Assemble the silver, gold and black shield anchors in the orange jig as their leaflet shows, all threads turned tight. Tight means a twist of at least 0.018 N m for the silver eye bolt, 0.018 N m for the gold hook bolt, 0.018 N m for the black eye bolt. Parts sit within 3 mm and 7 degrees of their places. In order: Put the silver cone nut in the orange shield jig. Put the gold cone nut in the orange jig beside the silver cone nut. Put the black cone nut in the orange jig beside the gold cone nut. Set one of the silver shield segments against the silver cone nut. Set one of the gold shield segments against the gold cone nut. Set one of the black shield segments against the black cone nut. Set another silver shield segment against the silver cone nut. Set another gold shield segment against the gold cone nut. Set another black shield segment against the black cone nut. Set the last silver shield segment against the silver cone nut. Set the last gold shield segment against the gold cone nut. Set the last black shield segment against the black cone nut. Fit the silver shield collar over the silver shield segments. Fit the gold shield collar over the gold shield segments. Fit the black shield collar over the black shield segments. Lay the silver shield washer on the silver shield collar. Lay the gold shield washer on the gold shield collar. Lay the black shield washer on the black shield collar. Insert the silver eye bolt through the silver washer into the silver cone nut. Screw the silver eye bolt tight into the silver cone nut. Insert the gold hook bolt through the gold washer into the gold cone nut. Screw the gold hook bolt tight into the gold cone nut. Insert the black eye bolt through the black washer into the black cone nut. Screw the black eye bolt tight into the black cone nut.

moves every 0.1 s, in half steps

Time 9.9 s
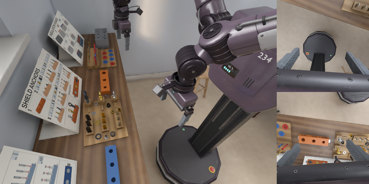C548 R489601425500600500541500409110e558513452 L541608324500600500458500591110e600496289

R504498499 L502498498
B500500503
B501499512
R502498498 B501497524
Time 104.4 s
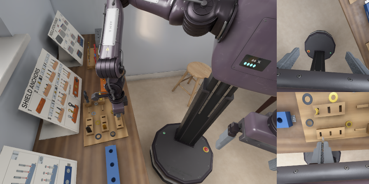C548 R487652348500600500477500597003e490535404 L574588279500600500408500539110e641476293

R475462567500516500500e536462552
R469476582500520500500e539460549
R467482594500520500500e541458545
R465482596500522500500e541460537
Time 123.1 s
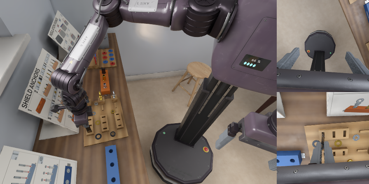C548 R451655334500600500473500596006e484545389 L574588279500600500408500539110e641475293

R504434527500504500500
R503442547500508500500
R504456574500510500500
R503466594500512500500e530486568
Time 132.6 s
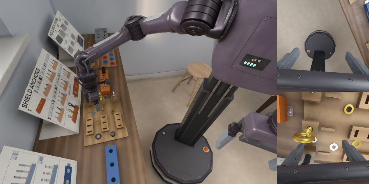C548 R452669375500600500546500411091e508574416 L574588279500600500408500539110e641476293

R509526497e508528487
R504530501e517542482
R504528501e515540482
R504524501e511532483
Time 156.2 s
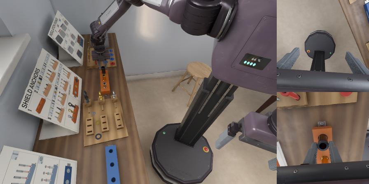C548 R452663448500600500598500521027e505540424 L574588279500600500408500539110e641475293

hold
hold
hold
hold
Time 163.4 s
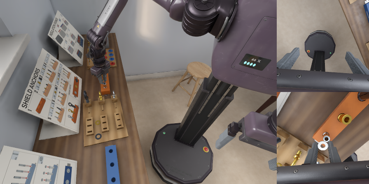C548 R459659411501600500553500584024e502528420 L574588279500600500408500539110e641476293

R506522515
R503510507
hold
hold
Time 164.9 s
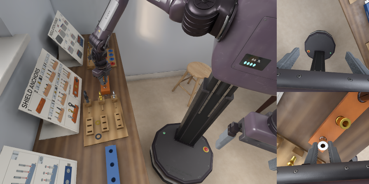C548 R459664413500600500554500584024e501530419 L574588279500600500408500539110e641476293

R502502500
hold
hold
R504498501
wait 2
R502498502500500500511
hold
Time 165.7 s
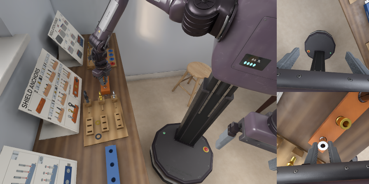C548 R459665413500600500554500584024e500531419 L574588279500600500408500539110e641476293

R504498501
hold
hold
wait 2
R502494500
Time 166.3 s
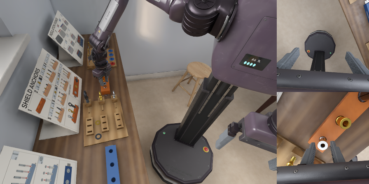C548 R459665413500600500554500584035e500531419 L574588279500600500408500539110e641476293

R502488498500500500507
R502476490500496500500
R502462476500492502500
R501452454500484502500
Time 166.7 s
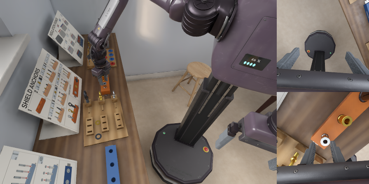C548 R459660410500600500551500586041e502528420 L574588279500600500408500539110e641476293

R500450433500476500500
R501462419500470500500
R500476413500468500500e486504486
R499488407500466500500e477518480
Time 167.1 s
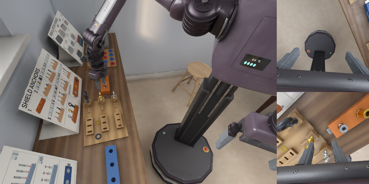C548 R459652393500600500532500595042e502525419 L574588279500600500408500539110e641476293

R499496405500466498500
R501504407500466500500
R500516409500466500500
R500532413500468500500
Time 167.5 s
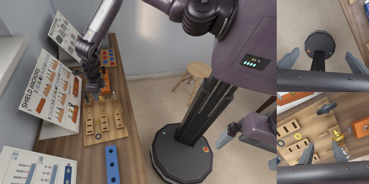C548 R458652375500600500509500600042e495530412 L574588279500600500408500539110e641476293

R501546419500472500500
R502554425500474500500
R501558429498474502500
R501552445498480502500
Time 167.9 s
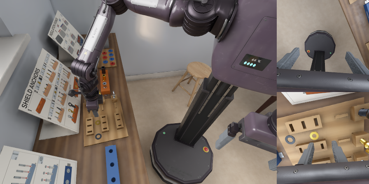C548 R458665355500600500485500599042e487541399 L574588279500600500408500539110e641475293

R501542466500486500500
R501524482
R503510494500498502500
hold
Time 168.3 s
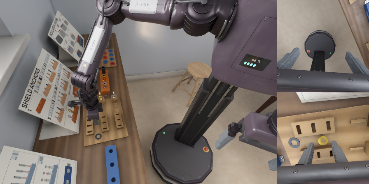C548 R458672350500600500478500598042e485546393 L574588279500600500408500539110e641475293

hold
hold
hold
R502504502
R502510502
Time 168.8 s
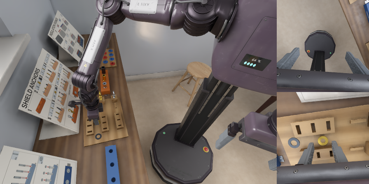C548 R458672350500600500478500598042e485546393 L574588279500600500408500539110e641475293

R502518500
R502524500
R504524501
R502516502
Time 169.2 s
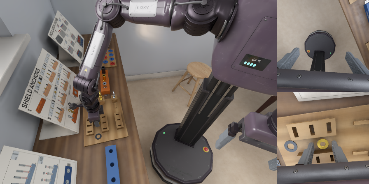C548 R458677350500600500478500598042e484549390 L574588279500600500408500539110e641475293

R502508502
R502504500
hold
hold
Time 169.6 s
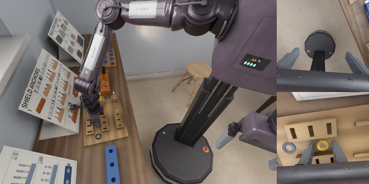C548 R458679350500600500478500598042e484550389 L574588279500600500408500539110e641475293

R502498500500500500460
hold
hold
hold
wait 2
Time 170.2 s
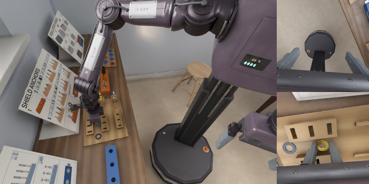C548 R458679350500600500478500598028e484550389 L574588279500600500408500539110e641475293

hold
R502494502
R502486502
R502470500
R504454501
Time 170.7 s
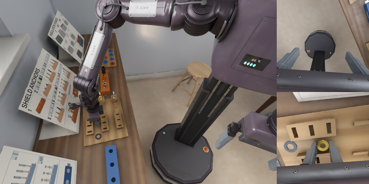C548 R458677350500600500478500598028e485548391 L574588279500600500408500539110e641475293

R505436505
R504426513
R500430536
R501440559
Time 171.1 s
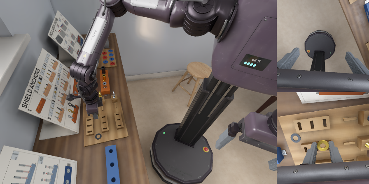C548 R458662354500600500478500598028e487540400 L574588279500600500408500539110e641475293

R500450579e530462555
R500458591
R501466597
R502474602
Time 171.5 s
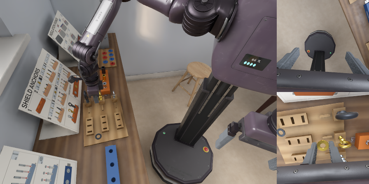C548 R457652373500600500478500598028e495530412 L574588279500600500408500539110e641475293

R500484603
R500494603
R499504605e521486520
R499512605e516494515
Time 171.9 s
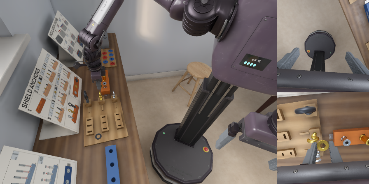C548 R457651395500600500478500598028e501524418 L574588279500600500408500539110e641476293

R500516603e509500509
R500518603
R500520601
R501522595
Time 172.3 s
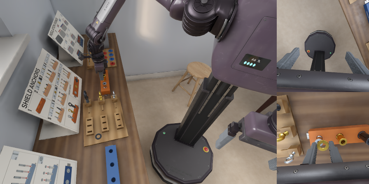C548 R456655415500600500478500598028e502524419 L574588279500600500408500539110e641476293

R501522573
R500522549
R500514524
R503506509
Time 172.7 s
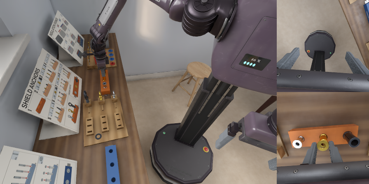C548 R456660429500600500478500598028e501528418 L574588279500600500408500539110e641476293

R504502503
hold
hold
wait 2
R502500500
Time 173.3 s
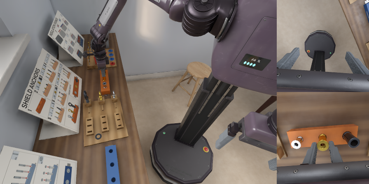C548 R456661430500600500478500598028e500528418 L574588279500600500408500539110e641476293

R502502500
R502504500
R502506500
R502504500
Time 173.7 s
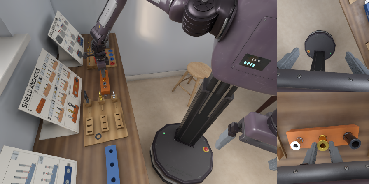C548 R455662430500600500478500598028e500530418 L574588279500600500408500539110e641476293

R502502500
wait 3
R502498500500500500511
hold
hold
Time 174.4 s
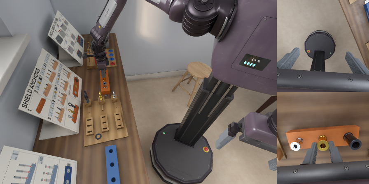C548 R455663430500600500479500598028e499530417 L574588279500600500408500539110e641476293

hold
hold
hold
R504496501
R504492501
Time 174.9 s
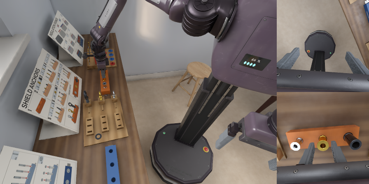C548 R455663430500600500478500598039e499530417 L574588279500600500408500539110e641476293

R504484490500500500506
R504474476
R506468452e513480508
R508468426e511480506
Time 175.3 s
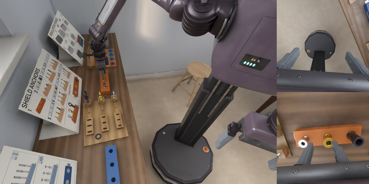C548 R456658424500600500479500598045e502526419 L574588279500600500408500539110e641476293

R509470406e504488501
R508472398
R509478394
R509484394
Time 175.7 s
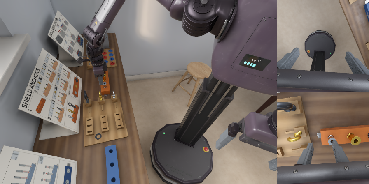C548 R457652402500600500478500598045e502523419 L574588279500600500408500539110e641476293

R509490392
R511496392
R511502394e472534475
R509510394e467542468
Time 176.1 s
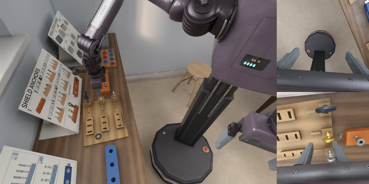C548 R459652378500600500478500598045e497528414 L574588279500600500408500539110e641476293

R508520396
R508530398
R510538398
R510540400
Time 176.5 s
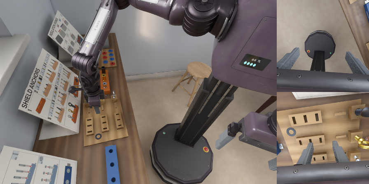C548 R460657358500600500478500598045e489538403 L574588279500600500408500539110e641475293

R509540402
R509538404
R507538420
R505536442
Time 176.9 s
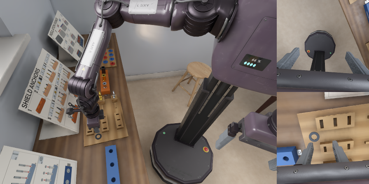C548 R462667335501600501478500598045e484549387 L574588279500600500408500539110e641475293

R506526464
R504514485
hold
R502500502
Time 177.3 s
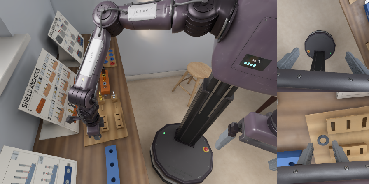C548 R462672330500600500478500598045e483553382 L574588279500600500408500539110e641475293

hold
hold
hold
R504502501
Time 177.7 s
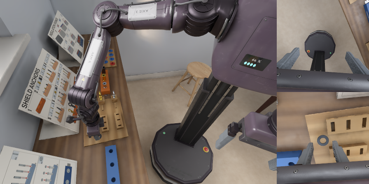C548 R462672330500600500478500598045e483553382 L574588279500600500408500539110e641475293

R504510501
R502518502
R502524502
R502524500
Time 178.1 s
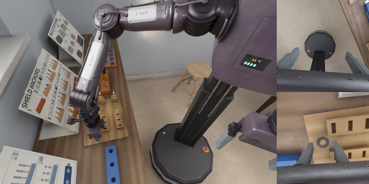C548 R462675330500600500478500598045e483555380 L574588279500600500408500539110e641475293

R502518500
R504510501
hold
R502498502
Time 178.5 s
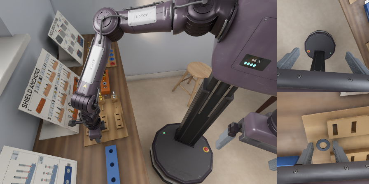C548 R462679330500600500478500598045e483556379 L574588279500600500408500539110e641475293

R502498502500500500460
R502498500500500500460
R502498500500500502460
hold
hold
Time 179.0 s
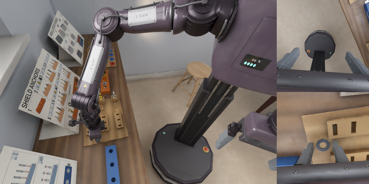C548 R462679330500600500478500598045e483556379 L574588279500600500408500539110e641475293

hold
hold
R502498502500500500468
hold
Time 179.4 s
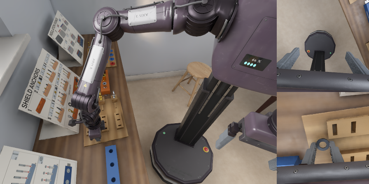C548 R462679330500600500478500598031e483556379 L574588279500600500408500539110e641475293

R502494500
R502488500
R504472501
R503454505
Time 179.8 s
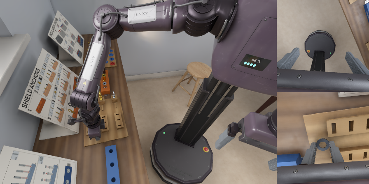C548 R462676330500600500478500598031e483555381 L574588279500600500408500539110e641475293

R502442514
R499438530
R497446556
R496458578
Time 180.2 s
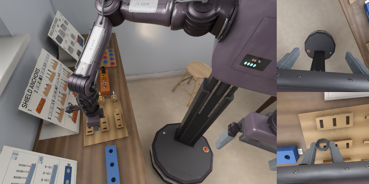C548 R461663339500600500478500598031e484547391 L574588279500600500408500539110e641475293

R495464592
R494468598
R494468600e529460559
R494468598e532464554
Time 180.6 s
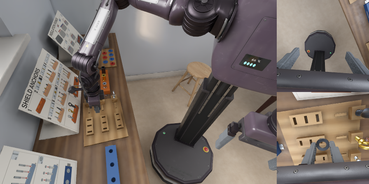C548 R460656360500600500478500598031e490536405 L574588279500600500408500539110e641476293

R494470598e533464548
R494474602e532462540
R494482602e531470535
R494490604
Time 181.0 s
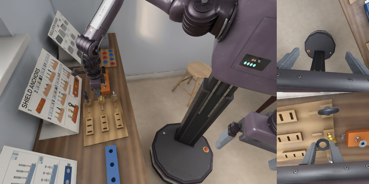C548 R458652380500600500478500598031e498528415 L574588279500600500408500539110e641476293

R492496602
R494500604
R494502604
R494506604
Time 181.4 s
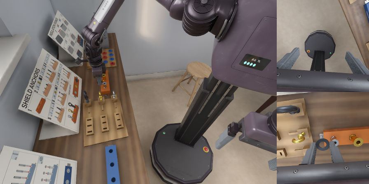C548 R456652402500600500478500598031e502523418 L574588279500600500408500539110e641476293

R494506604e505504507
R494506604e503510507
R492506602e498514502
R494508602e496520501
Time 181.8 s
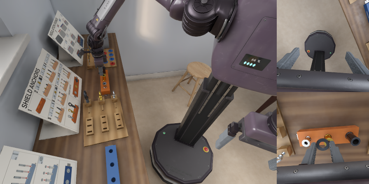C548 R453654428500600500478500598031e503524420 L574588279500600500408500539110e641476293

R494510600
R493510592
R497512572
R498516548
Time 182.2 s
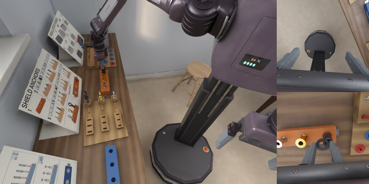C548 R452657445500600499478501598031e501530420 L574588279500600500408500539110e641476293

R500512526
R502506511
R504500503
hold
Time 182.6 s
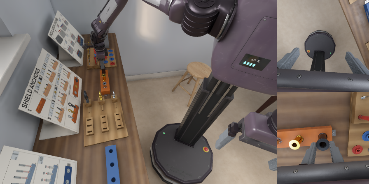C548 R451659448500600500478500598031e501533420 L574588279500600500408500539110e641476293

hold
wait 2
R504500501
hold
R506500501
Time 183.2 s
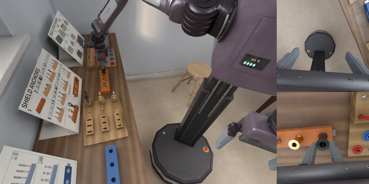C548 R452659448500600500478500598031e501534420 L574588279500600500408500539110e641476293

R506502501
R504504501
R502502498
R504500499e501510504
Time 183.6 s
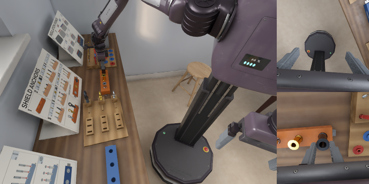C548 R452660448500600500479500598031e501534420 L574588279500600500408500539110e641476293

R504500501e505506505
hold
hold
hold
R502498500500500500512
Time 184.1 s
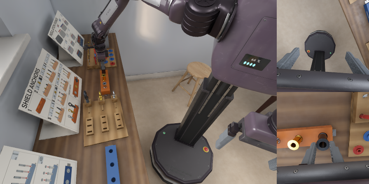C548 R452661448500600500479500598031e501535420 L574588279500600500408500539110e641476293

hold
hold
hold
hold
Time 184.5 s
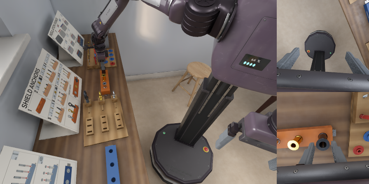C548 R452661448500600500478500598039e501535420 L574588279500600500408500539110e641476293

hold
R504494501
R504492501
R507486493500506500487
